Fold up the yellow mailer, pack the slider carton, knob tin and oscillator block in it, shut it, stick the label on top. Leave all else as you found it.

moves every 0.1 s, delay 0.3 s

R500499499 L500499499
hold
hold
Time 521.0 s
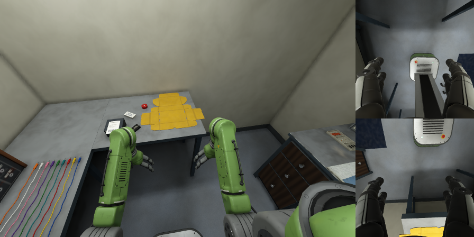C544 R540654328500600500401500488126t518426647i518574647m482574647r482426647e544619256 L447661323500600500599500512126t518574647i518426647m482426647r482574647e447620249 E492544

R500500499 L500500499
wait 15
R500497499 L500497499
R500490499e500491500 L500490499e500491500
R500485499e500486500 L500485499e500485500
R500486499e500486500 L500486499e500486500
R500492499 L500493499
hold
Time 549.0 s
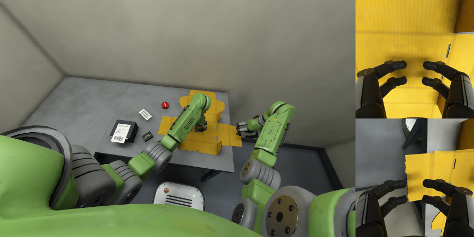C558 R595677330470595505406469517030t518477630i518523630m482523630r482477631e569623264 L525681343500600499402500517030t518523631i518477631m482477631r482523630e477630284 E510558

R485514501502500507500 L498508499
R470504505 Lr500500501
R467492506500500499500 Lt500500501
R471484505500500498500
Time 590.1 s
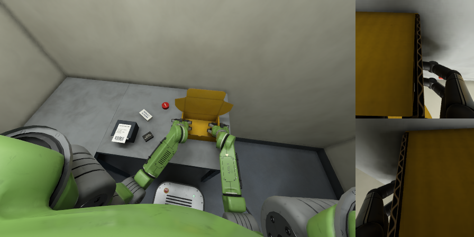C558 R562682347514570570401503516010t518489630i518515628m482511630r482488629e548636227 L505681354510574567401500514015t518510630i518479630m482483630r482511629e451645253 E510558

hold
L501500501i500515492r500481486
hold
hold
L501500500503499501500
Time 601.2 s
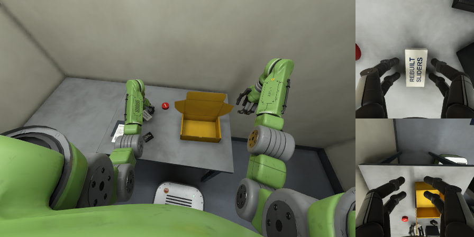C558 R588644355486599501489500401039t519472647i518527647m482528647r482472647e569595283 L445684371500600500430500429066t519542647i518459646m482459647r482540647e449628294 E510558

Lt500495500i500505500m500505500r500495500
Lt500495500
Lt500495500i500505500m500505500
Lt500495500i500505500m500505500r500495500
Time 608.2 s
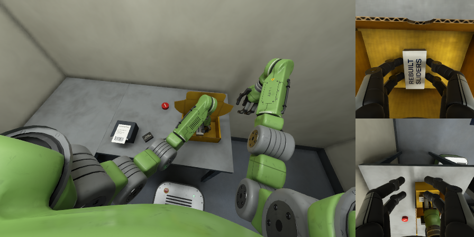C558 R588644355486599501489500401040t519472647i518528647m482528647r482472647e568595284 L534684344501600500401501510047t519531647i518468647m482470647r482532646e482628286 E510558

L499482499
L498471496
L498462490
L491459488500502501500
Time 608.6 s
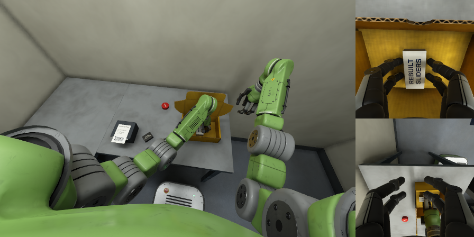C558 R588644355486599501489500401040t519472647i518528647m482528647r482472647e568595283 L534684344501600500401501510050t519533647i518467647m482467647r482533646e482627286 E510558

L479463489499507501500
L464474493499513500500
L449488499500518500500
L440497503500521501500
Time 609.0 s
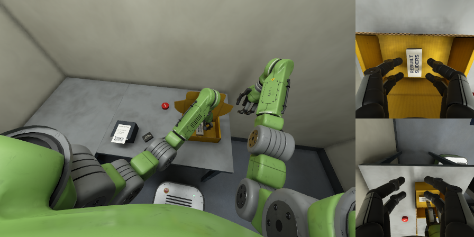C558 R588644355486599501489500401040t519472647i518528647m482528647r482472647e568595283 L532668341501600501401501512051t519533647i518466647m482467647r482533646e481624284 E510558

L436500505499523501500
L437500505499524501500
L438501505500524502500
L440501511500526502500
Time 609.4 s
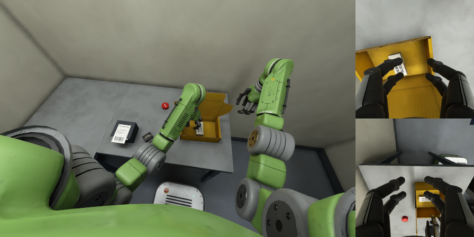C558 R588644355486599501489500401040t519472647i518528647m482528647r482472647e568595284 L512661340501600501407501536051t519533647i518466647m482467647r482533646e470623279 E510558

L445500523500530501500
Re500501501 L459499537500532501500e494484525
L477498551501533501500
L492497559501533501500
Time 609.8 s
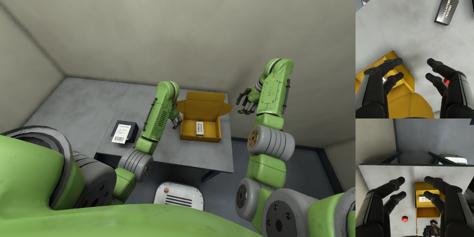C558 R588644355486599501489500401040t519472647i518528647m482528647r482472647e569595284 L489661343501600500423501563051t519533647i518466647m482467647r482533646e460621275 E510558

L500497561501531501500
L504496560502530500500
L505496559502529500500
L504499546502523500500
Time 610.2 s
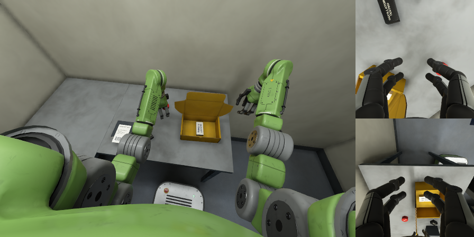C558 R588645355486599502489500401040t519472647i518528647m482528647r482472647e569597284 L475661365501600499467501594051t519533647i518466647m482467647r482533646e459614291 E510558

L502507523502512500500
L500511505
hold
hold
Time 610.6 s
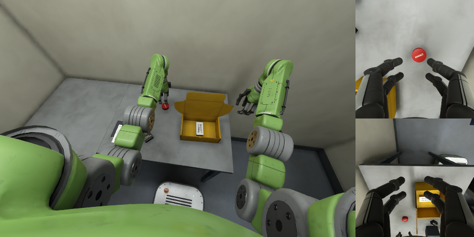C558 R588645355486599501489500401040t519472647i518528647m482528647r482472647e568597283 L477661389500600499507501600051t519533647i518466647m482467647r482533646e463602313 E510558

hold
hold
L497517499t500505500i500495500m500495500r500505500
L495533498t500507500i500493500m500492500r500507500
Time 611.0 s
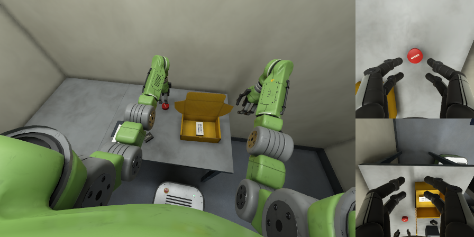C558 R588645355486599502489500401040t519472647i518528647m482528647r482472647e568597283 L477664391500600500510500599051t519533647i518466647m482467647r482533646e463603314 E510558

L496538498
L498535499
L499530498
L500523498
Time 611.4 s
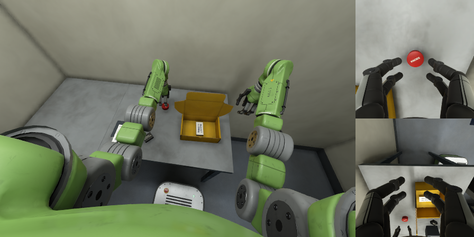C558 R588645355486599501489500401040t519472647i518528647m482528647r482472647e568597283 L476671390500600500510500599058t519537647i518463647m482464647r482536646e462606314 E510558

L500512499
hold
Lm500501500
hold
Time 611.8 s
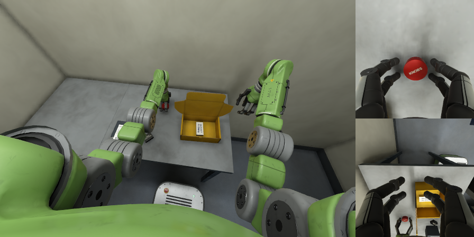C558 R588645355486599501489500401040t519472647i518528647m482528647r482472647e568597283 L476685390500600500510500599064t519540647i518460647m482459647r482540646e463610315 E510558

L500501498t500497500i500503500m500503500r500497500
Lt500495500i500505500m500505500r500495500
Lt500495500
Lt500495500i500505500m500505500r500495500
Lt500495500i500505500m500505500r500495500
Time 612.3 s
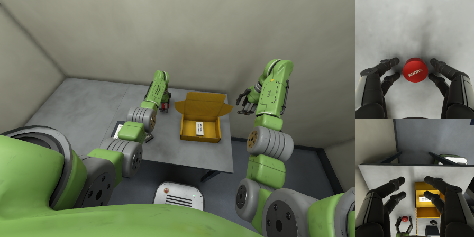C558 R588645355486599501489500401040t519472647i518528647m482528647r482472647e568597283 L476686391500600500510500599064t519540647i518460647m482459647r482540646e463610315 E510558

Lt500495500i500505500m500505500r500495500
Lt500495500i500505500m500505500r500495500
Lt500495500i500505500m500505500r500495500
Lt500495500i500505500m500505500r500495500
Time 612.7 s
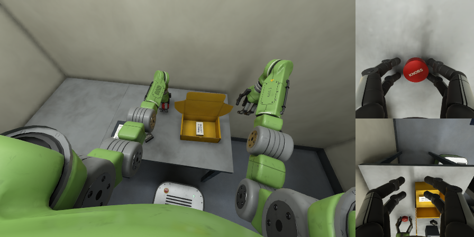C558 R588645355486599502489500401040t519472647i518528647m482528647r482472647e568597284 L476686391500600500510500599055t519533647i518462647m482461647r482535646e463610316 E510558

Lt500495500i500505500m500505500r500495500
Lt500495500i500505500m500505500r500495500
L499501499t500495500i500505500m500505500r500495500
Lt500495500i500505500m500505500r500495500
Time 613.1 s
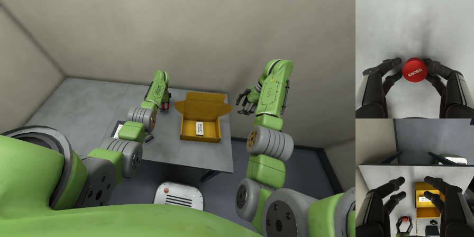C558 R588645355486599501489500401040t519472647i518528647m482528647r482472647e568597284 L476685391500600500510500599048t519528647i518464647m482463647r482530647e463610315 E510558

Lt500495500i500505500m500505500r500495500
Lt500495500i500505500m500505500r500495500
Lt500499500i500505500m500501500r500495500
Lt500498499i500503499m500503499r500498499
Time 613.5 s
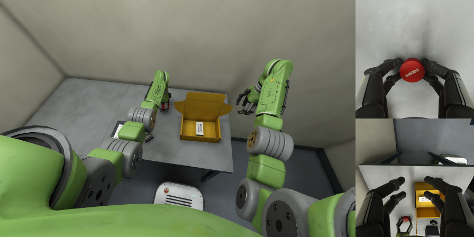C558 R588645355486599501489500401040t519472647i518528647m482528647r482472647e568597284 L476685391500600500510500599040t519522647i518466647m482464647r482525647e463610316 E510558

Lt500495498i500509498m500509498r500493498
Lt500491497i500514497m500515497r500489496
Lt500490497i500516497m500516497r500486496
L499499498i500514497
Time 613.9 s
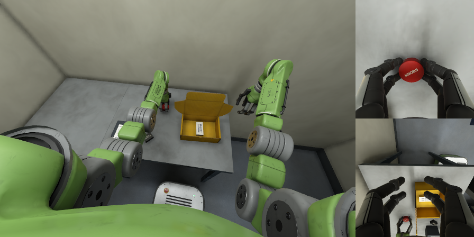C558 R588645355486599501489500401040t519472647i518528647m482528647r482472647e568597284 L476685391500600500510500599036t519519647i518466647m482464647r482522647e463610315 E510558

L499489498r500487496
L499475499
L499461499
L499454496
L498456486
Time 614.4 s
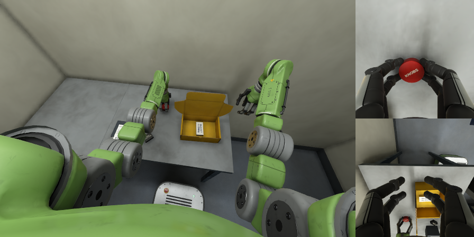C558 R588645355486599501489500401040t519472647i518528647m482528647r482472647e568597283 L476684390500600500510500599032t519517646i518469646m482466646r482521646e462610314 E510558

L498464474
L496480457
L494494442
L494501435
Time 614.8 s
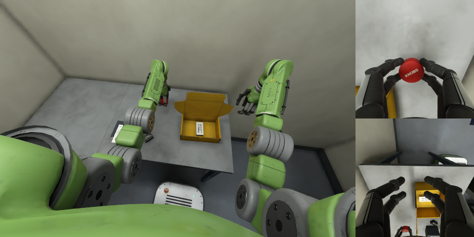C558 R588645355486599501489500401040t519472647i518528647m482528647r482472647e568597283 L476668389500600501510499599032t519517646i518469646m482466646r482521646e462607311 E510558

L498502435
L511502441
L526502448
L543502464
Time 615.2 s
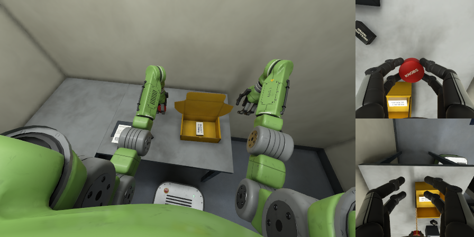C558 R588645355486599501489500401040t519472647i518528647m482528647r482472647e568596283 L474661366500600502510498599032t519517646i518469646m482466646r482521646e459614290 E510558

L556502479
L562502489
L564501493
L564500494
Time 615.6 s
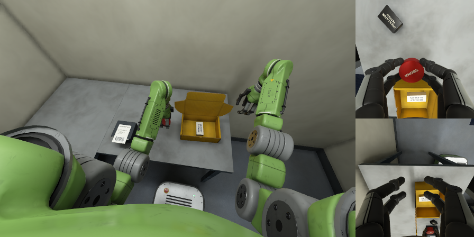C558 R588645356486599501489500401040t519472647i518528647m482528647r482472647e569596284 L481662346500600502510498599032t519517646i518469646m482466646r482521646e459618274 E510558

L563500493
L563500493
L563500493
L564500494
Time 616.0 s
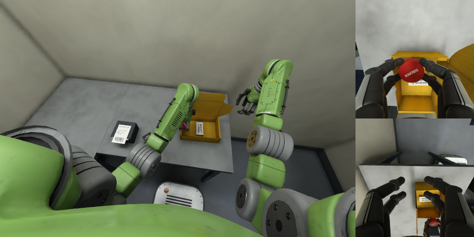C558 R588645355486599501489500401040t519472647i518528647m482528647r482472647e568597283 L512663341499600500510500599032t519517646i518469646m482466646r482521646e469618278 E510558

L559500495
R499499499 L536499496
hold
L499499499
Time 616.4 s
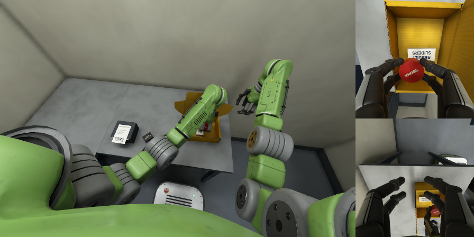C558 R588645355486599502489500401040t519472647i518528647m482528647r482472647e568597284 L536663338499600500510500599032t519517646i518469646m482466646r482521646e485615285 E510558

L498499499500500498500
hold
L499499499
hold
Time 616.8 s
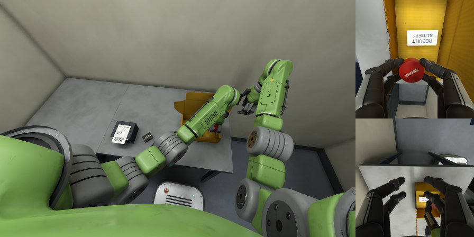C558 R588645355486599501489500401040t519472647i518528647m482528647r482472647e567597283 L548663337500600500510500599032t519517646i518469646m482466646r482521646e491613287 E510558

L499501500
L499513504
L498524508
L498530507
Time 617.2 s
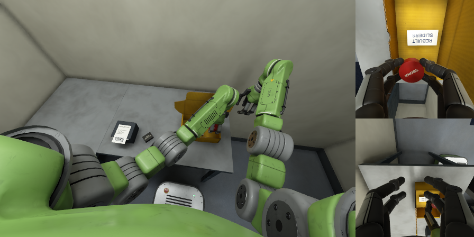C558 R588645355486599501489500401040t519472647i518528647m482528647r482472647e568597284 L549663337501600500510500599032t519517646i518469646m482466646r482521646e491613287 E510558

L499531504
L499529500r501486495
L499524498
L499518498
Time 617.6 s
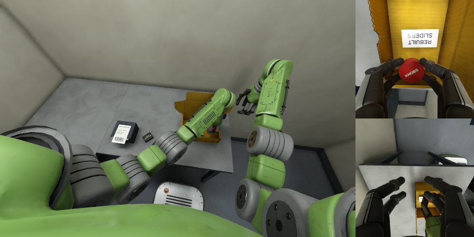C558 R588645355486599501489500401040t519472647i518528647m482528647r482472647e568597284 L549672340500600500510500599032t519517646i518469646m482466646r482521646e491616288 E510558

L499512499
hold
hold
L498501499t499494497i501510498m501511498r501490496
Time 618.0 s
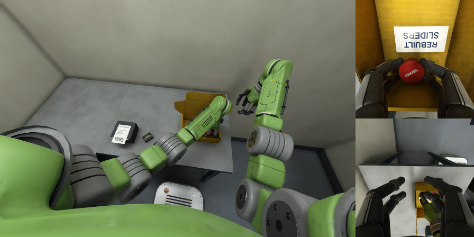C558 R588645355486599501489500401040t519472647i518528647m482528647r482472647e568597283 L549684340500600500510500599032t519517646i518469646m482466646r482521646e491619288 E510558

Lt500498499i500503500m500504500r500496499
Lt500501500i500499500m500499500r500501500
Lt500501500i500498500r500501500
Lt500502500i500498500m500498500r500501500
Lt500502500i500497500m500497500r500502500
Lt500508500i500494500m500494500r500508500
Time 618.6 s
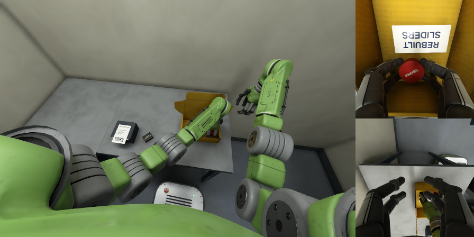C558 R588645355486599501489500401040t519472647i518528647m482528647r482472647e568597284 L549685340501600500510500599034t519518646i518468646m482465646r482522646e491620288 E510558

Lt500518500i500488500m500488500r500514500
Lt499520500i500487501m500487500r500515500
Lt499517500i500488501m500489500r500513500
Lt500503500i500491500m500492500r500509500
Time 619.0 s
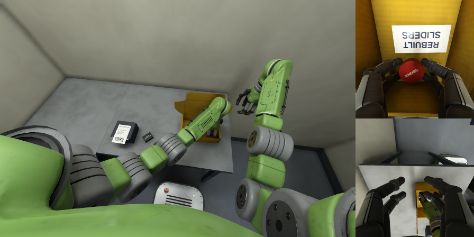C558 R588645355486599501489500401040t519472647i518528647m482528647r482472647e568597284 L549685340501600500510500599041t519523646i518465646m482462646r482526646e491620288 E510558

Lt500496500i500492500m500501500r500501500
Lt500498500i500499500r500498500
Re501499502 L499501499t500496500i500506500m500509500r500495500e501508501
Li500511500m500512500
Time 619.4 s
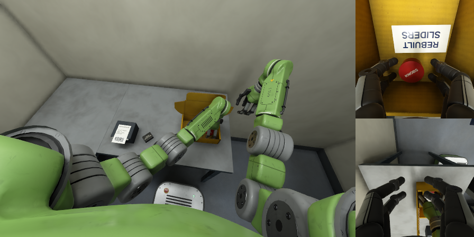C558 R588645355486599501489500401040t519472647i518528647m482528647r482472647e568597284 L549685340501600500510500599068t518540646i518456646m482450646r482540646e491619288 E510558

L498494499m500512500
L498482499t500497500i500504500m500504500r500495500
L498467497t500493499i500507500m500507500r500489499
L498455493t500490498i500512498m500511498r500485497
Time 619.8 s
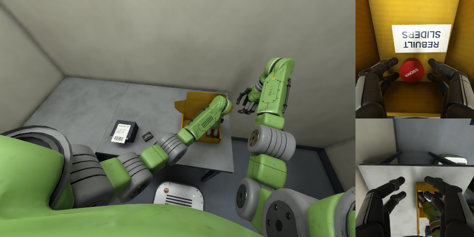C558 R588643355486599501489500401040t519472647i518528647m482528647r482472647e568595284 L549683341501600500510500599059t518535646i518460646m482459646r482536646e491620289 E510558

L486456490500497501500t500502500i500502500m500503500r500502500
L468464489500492501500
L451478490499488500500r500510502
L439491492499486500500
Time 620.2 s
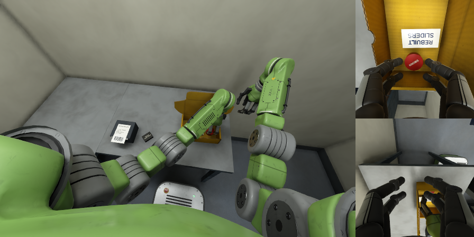C558 R588643355486599501489500401040t519472647i518528647m482528647r482472647e568595283 L548670339501600500510500599046t518529646i518467646m482466646r482527645e490617287 E510558

L434498493499484501500
L433500493499484501500
L433500493499484501500
L433500493499485502500
